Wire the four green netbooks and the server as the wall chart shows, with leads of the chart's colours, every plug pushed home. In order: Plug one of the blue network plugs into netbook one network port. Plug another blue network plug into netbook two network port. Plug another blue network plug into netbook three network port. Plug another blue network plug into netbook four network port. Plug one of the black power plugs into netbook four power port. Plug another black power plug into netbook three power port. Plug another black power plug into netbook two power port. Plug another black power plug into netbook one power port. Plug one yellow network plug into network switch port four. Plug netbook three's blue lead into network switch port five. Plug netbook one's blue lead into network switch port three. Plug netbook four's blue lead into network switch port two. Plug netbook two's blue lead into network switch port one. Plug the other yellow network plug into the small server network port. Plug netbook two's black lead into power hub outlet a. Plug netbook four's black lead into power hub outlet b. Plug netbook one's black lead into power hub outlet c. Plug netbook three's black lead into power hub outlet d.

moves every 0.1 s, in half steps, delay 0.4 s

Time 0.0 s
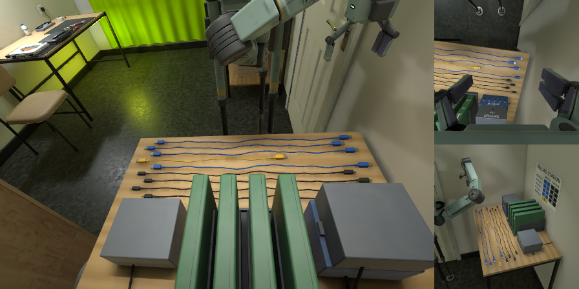C548 R584575384500600500600500506120e503555382

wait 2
R501502504503502497500
R506506511507504496500
R510508516512508492500e489506499
R514510523520512489500e484506501
R517510530526516485500e477512501
R519510536530520483500e473518501
R523506543538526481500e468520500
R527496548544530479500e465522501
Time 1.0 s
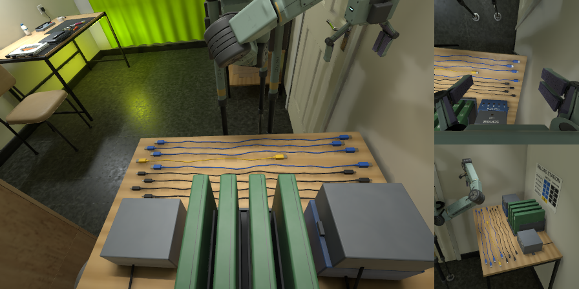C548 R585576386505600506600495502120e502556381

R529486554552534478500e459526503
R531472553560540478500e455530505
R531456549569544479500e451534506
R533438542578550480500e448536509
R530424526585552484500e448536514
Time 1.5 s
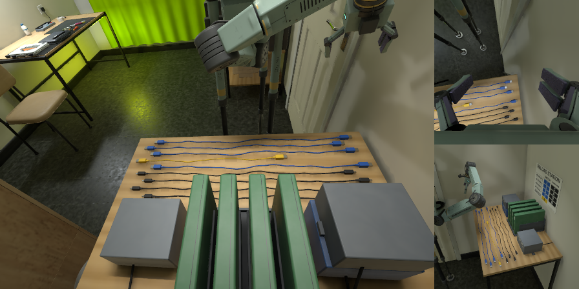C548 R591577397525591534595483476120e495559382

R528408507595552487500e444540517
R520396483602554489500e443544519
R512390454611554490500e440548522
R500388424620554493500e438552527
R489398398627548495500e441550531
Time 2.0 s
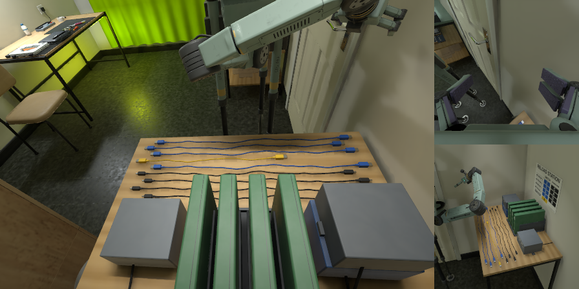C548 R599562408559550563573501431120e483567384

R474410380633542495500e442550534
R463426377640534495500e447546537
R456444390642524494500e455546534
R457464409642512494500
R458486426642504494500
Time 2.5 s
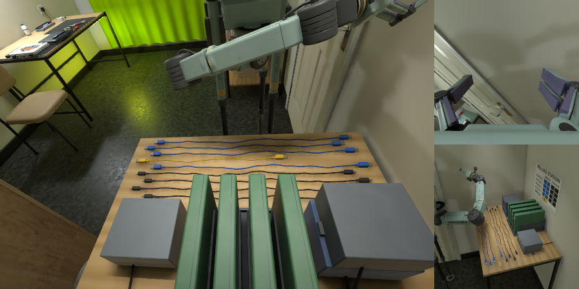C548 R600535390588484544542571444120e468577391

R457514436639502493500
R455540443625506494500
R450564441609514499500
R442582440594524504500
R430598443580532511500e468514549
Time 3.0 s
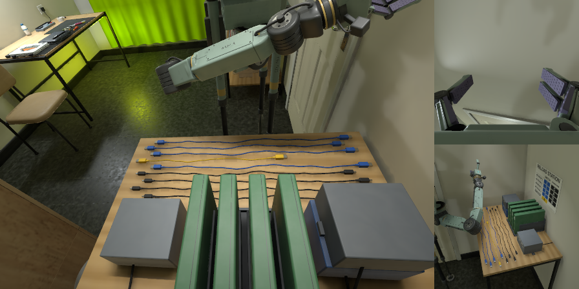C548 R589525366590459488541578547120e457586400

R419616449572536518500e467504558
R404640452570542525500
R392648463563544529500
R385646473556544529500e469458589
R383638485549542528500e475454589
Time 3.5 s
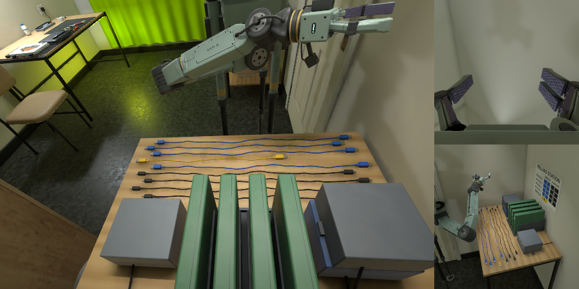C548 R574546351583490445556515582120e448592411

R385624497544540525500e483452582
R387612509542538524500e488456576
R394598519539536521500e493458568
R405586526535532518500e496466558
R417572528530528513500e500470551
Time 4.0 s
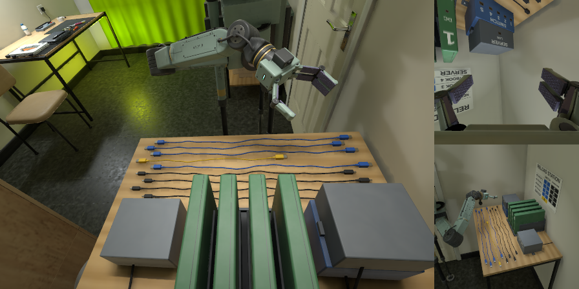C548 R545583344554540426582493556120e440587433

R427558529525524511500e502476544
R446542527520518510500e503476533
R459534522517514507500e503484522
R471522514512510504500e503488514
R484512508
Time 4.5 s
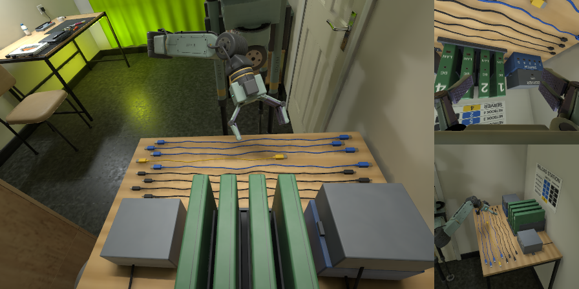C548 R519606350525568432596493528120e438579450

R495504504503502501500
hold
hold
hold
R489502504501506502460
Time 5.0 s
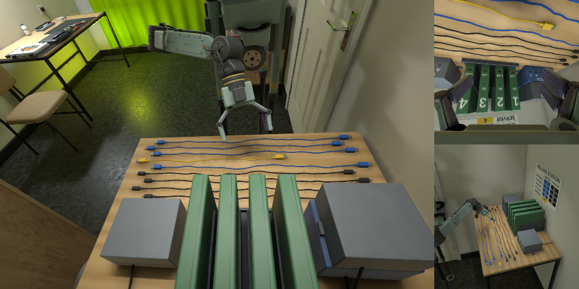C548 R511612354516576437598494518120e438576456

R475504508503516501460
R455506517507528502460
R437508526511540501460e512464536
R424510532511548502460
R420510533513552502460
R420510533513552500460
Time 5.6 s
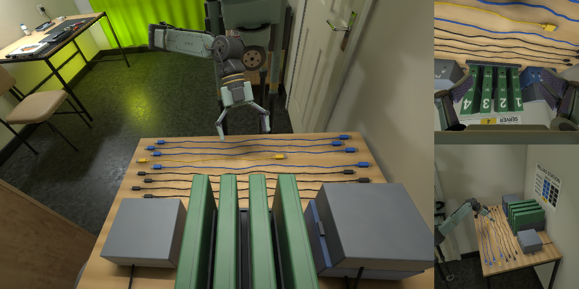C548 R509613355512577437599495513116e438575458

R420510533514552497460e501502515
R419512534513552496460e498510513
R419512534513552496460e505494515
R421512535511552496467e507490515
R419510536511554494500e497514510
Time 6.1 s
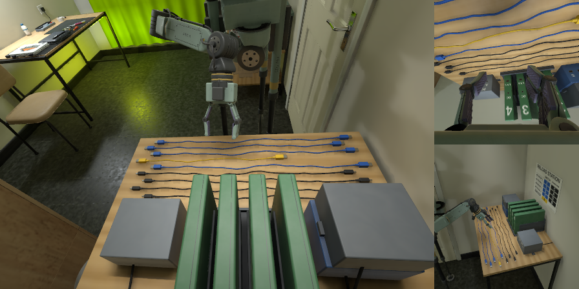C548 R490615363487583446596496471072e442567467

R420512533510552492500e494520508
R420512533512552492500
R421510535510552492500
R423510535508552491500
R423510535507552489500e505494515
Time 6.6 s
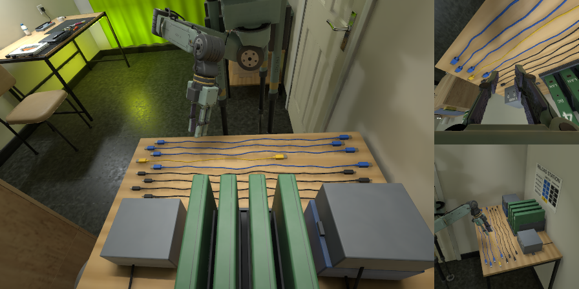C548 R469618372470589465572497430027e442569471

R425510534507552489500e504494513
R426510531505550490500e504496511
R436510528503544490500
R454506520503532495500
R469504515501522496500
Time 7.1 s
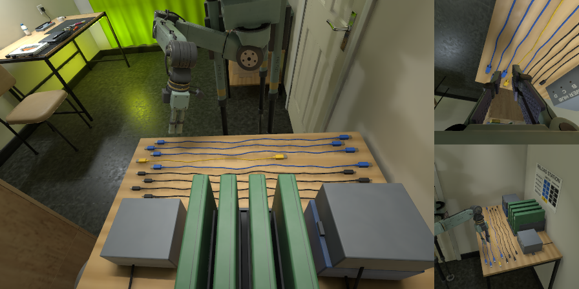C548 R449621381468594488532499405021e442570475

R482502508501512497500
R489502506500508500500
R494500502
R498500501500500500500
hold
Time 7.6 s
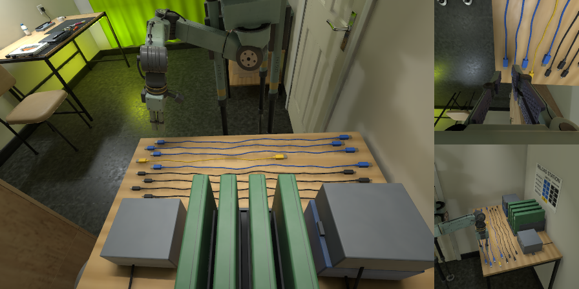C548 R434623388474596501497500400021e442570477

hold
R499514498
R497532499
R497552499
R496562499e492526503
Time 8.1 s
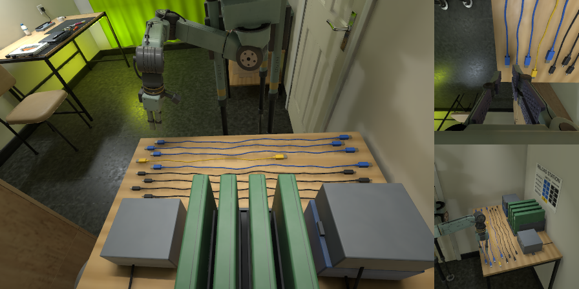C548 R432623389474597502494501400021e442570477

R498562501498498501500e495524504
R500554500e495522504
R500538500
R500526500
R500516500
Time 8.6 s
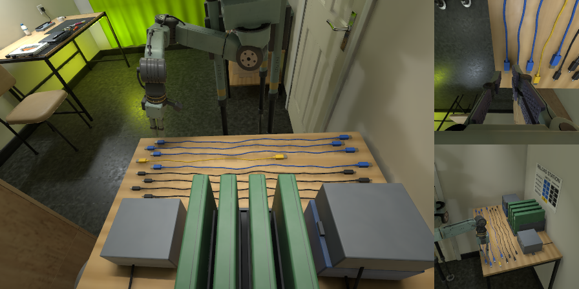C548 R432633388474597502494501400021e441575477

R500510500
hold
hold
hold
R500502500
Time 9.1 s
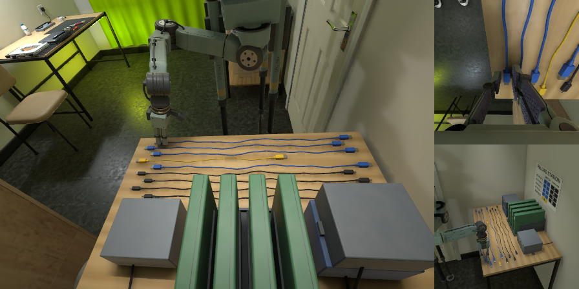C548 R432642388474597501495500400021e440579478

R500504500
R500506500
R500506500
R500508500
R500508500
R500508500
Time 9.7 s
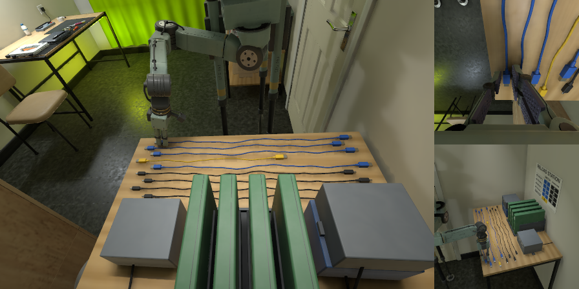C548 R432643388474597501495500400021e440580478

R500500500
hold
hold
hold
hold
hold
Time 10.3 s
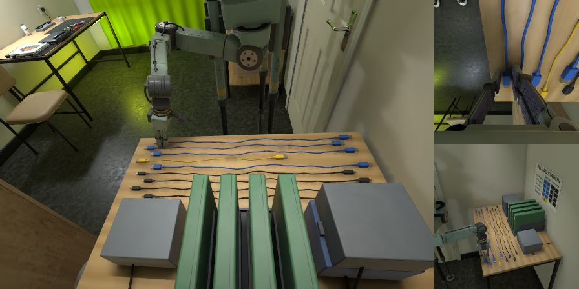C548 R432645388474597501495500400021e439581478

R500500500500500500479
hold
hold
hold
hold
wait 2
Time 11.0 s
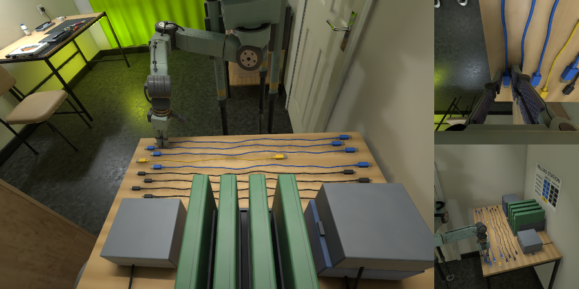C548 R432645388474597501495500400015e439581478

hold
R500496500
R500480500
R503462497500496500500
R509442489500484500500
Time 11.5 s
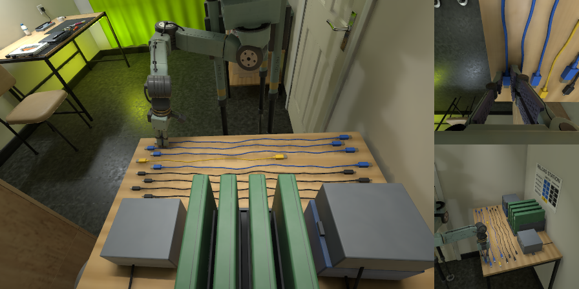C548 R432645388474597501495500400014e439581478

R512438479500470500500
R513456470502458499500e501484491
R513478464502450499500e498496488
R514488461500446500500e496506489
R514492461498446501500e495512491
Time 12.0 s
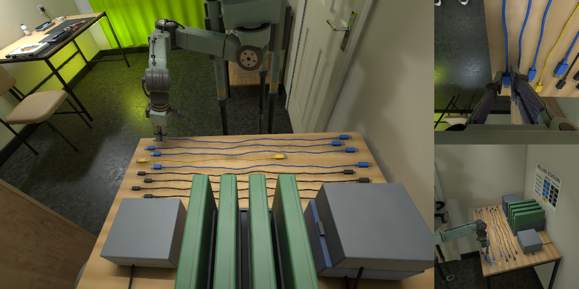C548 R432637387474597500500500400014e440578478

R516492459498446501500
R521492455500446500500
R528494446500446500500
R536496439500446500500e492510456
R546498430500446500500e492508446
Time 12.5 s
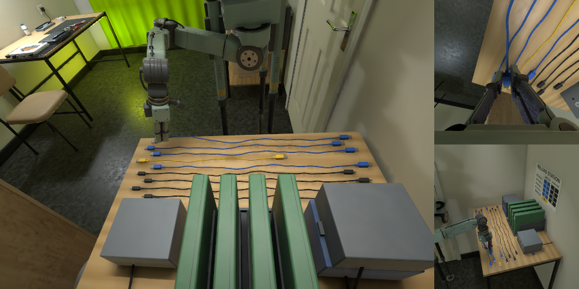C548 R436630378476597489542500409014e440577475

R552500423500446500500e494510432
R553500421498446501500e496512432
R558500421498448501500e499512429
R567500423497448499500e503510423
R581500426499452498500
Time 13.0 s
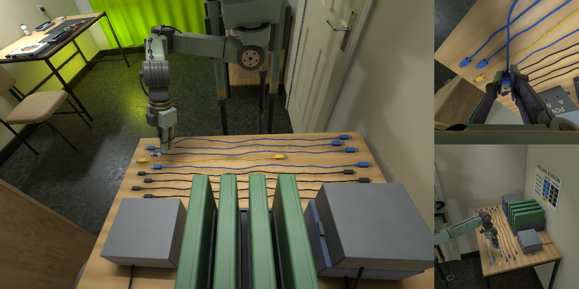C548 R444629364484597480580501440014e437580465

R600500441500464500500
R617500460498476501500e516492429
R623502477e517486439
R629502488e521484438
R630502492e526486432
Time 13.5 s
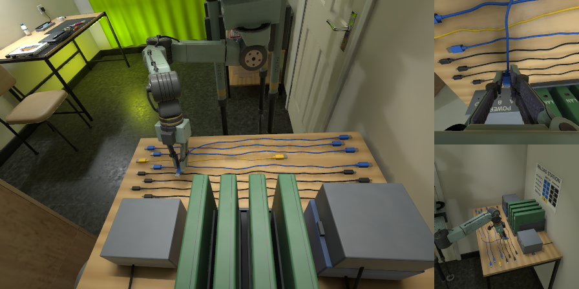C548 R461629343496597475599500483014e438583445

R626502493e533482428
R628502492e541482421
R625502489e546482419
R623504484e554486416
R606506477e556490422
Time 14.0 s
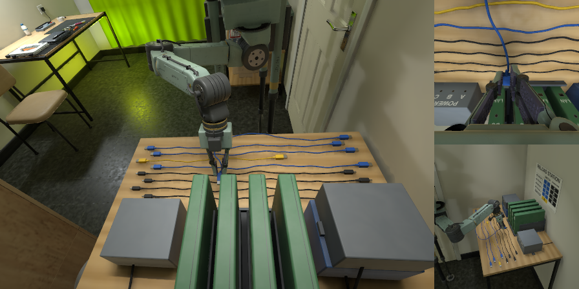C548 R493629337498596474600501493014e443580427

R573512467e547500438
R538514462
R512514466
R502510476
R499506484
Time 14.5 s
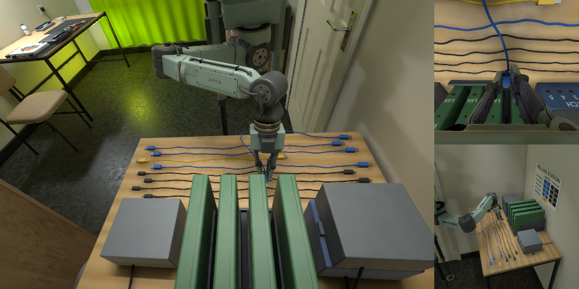C548 R525630333498597474600500493014e456575405

R499502490
hold
hold
hold
hold
